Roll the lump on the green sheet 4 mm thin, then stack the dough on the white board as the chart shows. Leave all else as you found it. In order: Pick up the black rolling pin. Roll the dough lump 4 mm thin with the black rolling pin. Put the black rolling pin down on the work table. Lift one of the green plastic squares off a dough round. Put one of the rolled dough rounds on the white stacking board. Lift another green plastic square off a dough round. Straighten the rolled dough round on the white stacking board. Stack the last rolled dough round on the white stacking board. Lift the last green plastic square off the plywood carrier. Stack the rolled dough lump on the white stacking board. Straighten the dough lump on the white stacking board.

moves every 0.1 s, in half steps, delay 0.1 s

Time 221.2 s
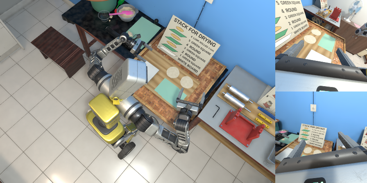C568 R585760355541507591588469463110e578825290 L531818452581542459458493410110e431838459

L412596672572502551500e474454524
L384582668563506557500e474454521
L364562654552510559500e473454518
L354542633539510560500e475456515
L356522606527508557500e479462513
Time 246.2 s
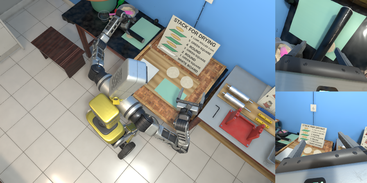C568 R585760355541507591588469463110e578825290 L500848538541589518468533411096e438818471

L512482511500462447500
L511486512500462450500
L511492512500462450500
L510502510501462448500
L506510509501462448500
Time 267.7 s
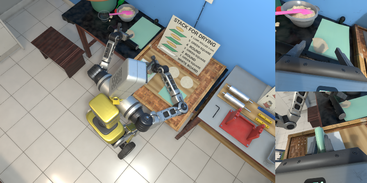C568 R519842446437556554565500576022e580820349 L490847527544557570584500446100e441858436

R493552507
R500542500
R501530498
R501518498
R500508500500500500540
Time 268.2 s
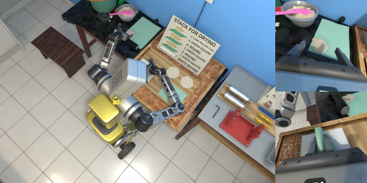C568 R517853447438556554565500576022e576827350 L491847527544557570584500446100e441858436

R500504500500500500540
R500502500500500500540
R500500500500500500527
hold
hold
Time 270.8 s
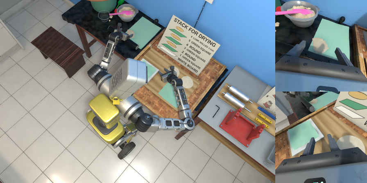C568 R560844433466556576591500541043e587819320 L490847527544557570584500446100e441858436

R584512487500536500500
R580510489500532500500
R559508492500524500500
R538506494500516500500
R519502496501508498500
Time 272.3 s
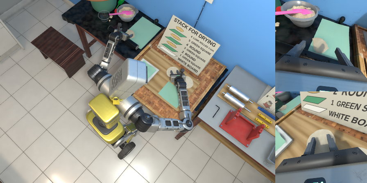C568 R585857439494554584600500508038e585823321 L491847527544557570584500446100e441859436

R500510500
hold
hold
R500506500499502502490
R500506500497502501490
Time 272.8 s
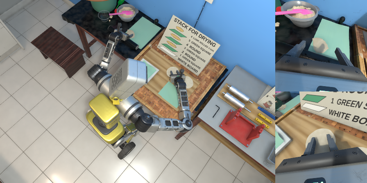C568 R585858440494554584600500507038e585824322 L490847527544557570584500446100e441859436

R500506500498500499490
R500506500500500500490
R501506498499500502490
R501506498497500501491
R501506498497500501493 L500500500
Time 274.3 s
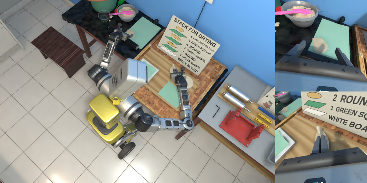C568 R585850440494555584600500507003e586822322 L490847527544557570584500446100e441859436

R500448500e509474501
R500460500e507476500
R500480500
R500494500
hold
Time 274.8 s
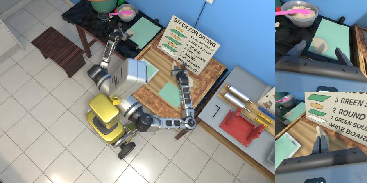C568 R585840440494555584600499507003e588816322 L490847527544557570584500446100e441858436

hold
hold
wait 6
R476498500500496500500
R448496501500490500500
R420492501500482500500
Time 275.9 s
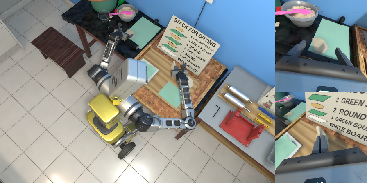C568 R583840440493554584600500508003e588816322 L491847527544557570584500446100e441858436

R398490501498478499500
R388490501498476499500
R386490500498476499500
R387490499498476499500
R389492500500476500500
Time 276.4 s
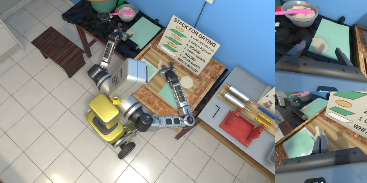C568 R556837440478556580596499527003e587818327 L490847527544557570584500446100e441858436

R391498501500480500500e491506542
R396510500500482500500
R413536499500488500500
R435562500
R464568500
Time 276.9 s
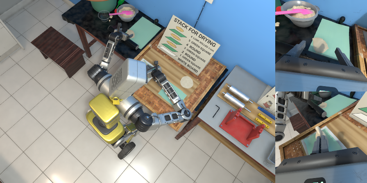C568 R527840440465556575590499544003e583822338 L490847527544557570584500446100e441859436

R486562500
R498546499
R500528500
R502518501498500499500
R502514501
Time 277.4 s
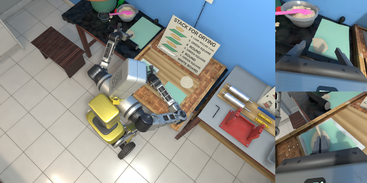C568 R522854440464556575590499544003e579830337 L490847527544557570584500446100e441859436

R509508504
R517506507500500500518
R522506510e509484501
R522504507498500499536
R514504505
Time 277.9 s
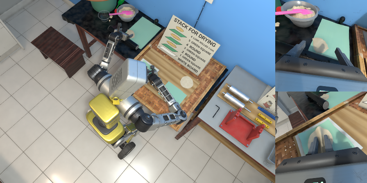C568 R525855442464555575590499544021e580829337 L490847527544557570584500446100e441858436

hold
hold
R503502499
R504486498
R506464494
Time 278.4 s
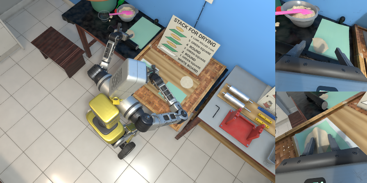C568 R527855442464556575590499544044e580828337 L490847527544557570584500446100e441858436

R514444476
R519438457
R520448456
R516466465
R509484480
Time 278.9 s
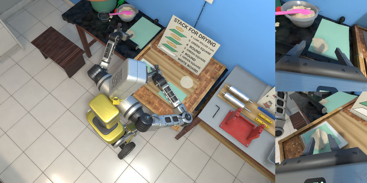C568 R531841434465556575590498544044e585821331 L490847527544557570584500446100e441858436

hold
hold
hold
R511502491500498500514
R527504477499492502529
R546508461497486501500
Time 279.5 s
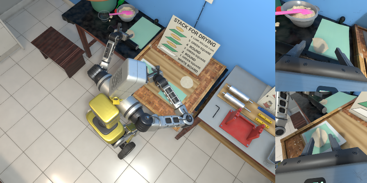C568 R533840431464556574590498545058e586820327 L490847527544557570584500446100e441858436

R563512446498482499514
R573514438498478499500
R576516433498476499514
R576516433498476499500
R575514432497476501507
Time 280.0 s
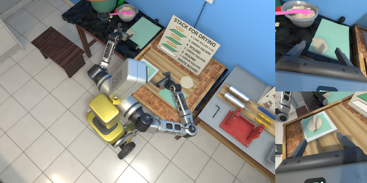C568 R550844416452558566581499559101e588815309 L490847527544557570584500446100e441858436

R573512436497476501500
R566512441498478499500
R550512454498484499500
R533508472498490499500
R516504487498494499500
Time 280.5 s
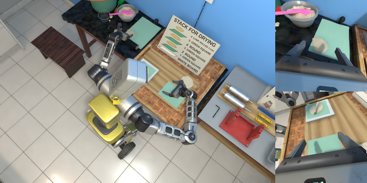C568 R568847400440559555568500574108e586814299 L490847527544557570584500446100e441858436

hold
hold
hold
R494516506
R487532508500498500500
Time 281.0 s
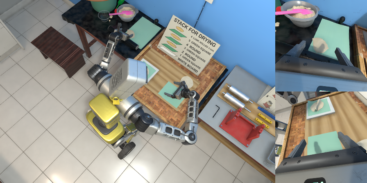C568 R570847398439559553566500575108e586814299 L490847527544557570584500446100e441858436

R487540508
R490538508
R491532506
R494526506
R498518503
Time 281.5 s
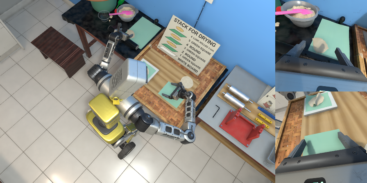C568 R567857401439559552565500576108e585818302 L490847527544557570584500446100e441858436

R499510502
R500506500
hold
hold
R500506500498498499490
R500506500498498499490
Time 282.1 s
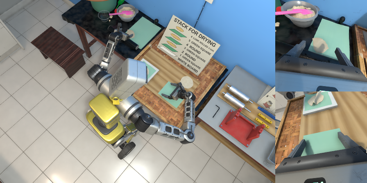C568 R567859401438559552565500576104e585819302 L490847527544557570584500446100e441858436

R498506499498500499490
R498506499500500500490
R498506499500500500490
R501506498498500499490
R501506498498500499490
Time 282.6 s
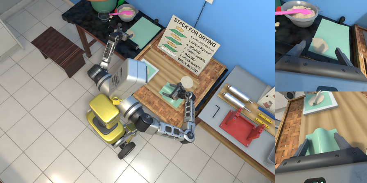C568 R567859401438559552564500576078e585819302 L490847527544557570584500446100e441858436

R500506500498500499490
R500506500498500499490
R500506500498500499490
R501506498498500499490
R499506497498500499490
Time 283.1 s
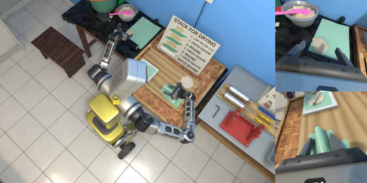C568 R567859401438559552564500576055e585819302 L490847527544557570584500446100e441858436

R499506497498500499490
R500506500500500500490
R500506500500500500490e503494499
R500506500498500499490
R501506498498500499490
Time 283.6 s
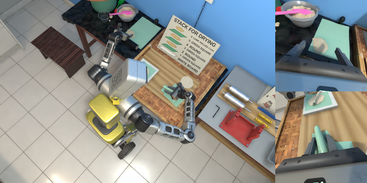C568 R567859401438559552564500576029e585819302 L490847527544557570584500446100e441859436

hold
R501506498498500499497
hold
R500504500
R500494500
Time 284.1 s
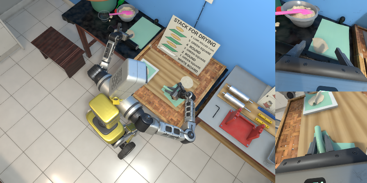C568 R567859401438559552564500577023e585818302 L490847527544557570584500446100e441859436

R501482498
R501466498
R500454500
R500444500
R500442500
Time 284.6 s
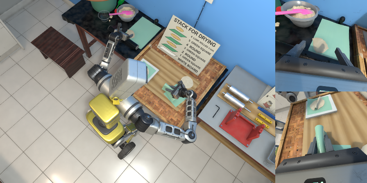C568 R567850401439560552564500576023e586816302 L490847527544557570584500446100e441859437

R500448500
R500460500
R500480500
R500494500
hold
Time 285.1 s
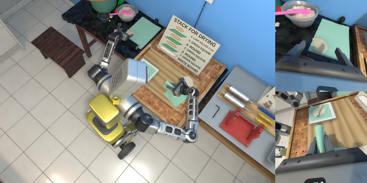C568 R567840401438560552564500577023e587812302 L490847527544557570584500446100e441859437

hold
L507492483498510506481e483492508
L517482464499522512462e463486519
L525472445499532519500e462480527
L533470430499540526495e474478531
L533470426499546526500e485476533
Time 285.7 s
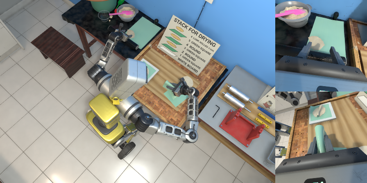C568 R567840401438560552564500577023e587812302 L494844520549561563575507435062e435856440

L534478424499548526497e490476532
L533488426499546526500e486472532
L532498425499546526497e475464536
L530504426499546526500e476462539
L530504426498546528497e485458540
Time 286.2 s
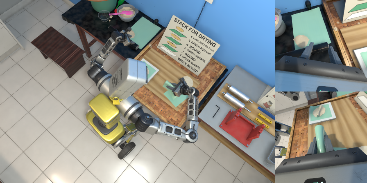C568 R567840401438559552564500577023e587812302 L503839499554574540537522410051e430848449

L529504425498548528500e496456541
L528504427499548526497e501452542
L528504427499546526500e510448543
L528502427499546526496e521448541
L528502427499546526500e533452537
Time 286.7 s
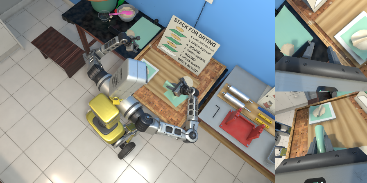C568 R567840401438560552564500577023e587812302 L511840479545587518489525404045e429836460

L527502429499546526497e545456533
L527502429499546526500e554460527
L527502429499546526500e562460523
L527502429499546526500e565462518
L525504430498544525500e569462513
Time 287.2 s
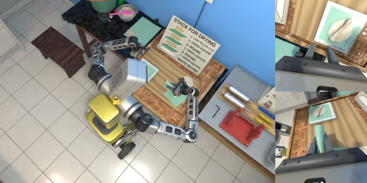C568 R567840401438560552564500577023e587812302 L518841459525597502444517419038e442824469

L524514432499540523500e566464506
L524526436498534521497e559468502
L518538452498524513497e539476500
L511548469500514507500e519482501
L505544486501506503500e502486504
